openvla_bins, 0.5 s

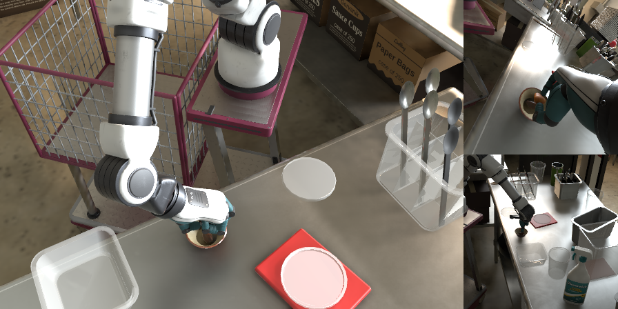R -47 137 846, 0 65 76, 97 -18 15, 10, tips 18 29 107, 18 63 108, 7 44 68, -10 41 60. Camera 775, 0 -65 -76

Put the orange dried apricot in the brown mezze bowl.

126 132 133 128 128 128 18 128 128 128 128 128 128 128 128 128 128 128 128
